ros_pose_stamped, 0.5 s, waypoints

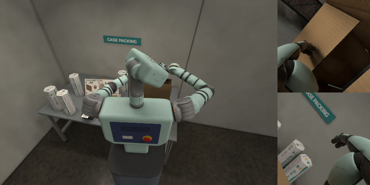R 603 -186 537, 41 15 -90, 84 32 43, 81, tips 12 -32 89, 18 110 90, 4 111 91. L 472 -89 430, 1 0 -100, 16 99 0, 81, tips 15 31 88, 18 -110 90, 4 -110 91. Base. Camera -443 -38 1157, 77 5 -64, 6 -100 0
right_pose: {position: {x: 0.6035, y: -0.1862, z: 0.5372}, orientation: {x: 0.552, y: 0.804, z: 0.183, w: 0.127}}
right_gripper: {position: 0.0806}
right_thumb: {thumb_x: 0.0120, thumb_y: -0.0318, thumb_z: 0.0890}
right_index: {index_x: 0.0178, index_y: 0.1100, index_z: 0.0899}
right_middle: {middle_x: 0.0036, middle_y: 0.1108, middle_z: 0.0908}
left_pose: {position: {x: 0.4719, y: -0.0891, z: 0.4297}, orientation: {x: 0.082, y: 0.997, z: 0.002, w: 0.003}}
left_gripper: {position: 0.0806}
left_thumb: {thumb_x: 0.0152, thumb_y: 0.0310, thumb_z: 0.0883}
left_index: {index_x: 0.0179, index_y: -0.1099, index_z: 0.0895}
left_middle: {middle_x: 0.0037, middle_y: -0.1102, middle_z: 0.0906}
base: {forward: 0.0000, left: 0.0000, turn_left: 0.000}

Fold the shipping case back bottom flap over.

right_pose: {position: {x: 0.5956, y: -0.1947, z: 0.4686}, orientation: {x: 0.632, y: 0.772, z: 0.052, w: 0.040}}
right_thumb: {thumb_x: 0.0138, thumb_y: -0.0338, thumb_z: 0.0868}
right_index: {index_x: 0.0169, index_y: 0.1094, index_z: 0.0906}
right_middle: {middle_x: 0.0035, middle_y: 0.1109, middle_z: 0.0905}
left_pose: {position: {x: 0.4728, y: -0.0891, z: 0.4287}, orientation: {x: 0.083, y: 0.997, z: 0.000, w: 0.002}}
left_thumb: {thumb_x: 0.0108, thumb_y: 0.0314, thumb_z: 0.0897}
left_index: {index_x: 0.0180, index_y: -0.1095, index_z: 0.0901}
left_middle: {middle_x: 0.0028, middle_y: -0.1093, middle_z: 0.0912}
base: {forward: 0.0001, left: 0.0000, turn_left: 0.000}
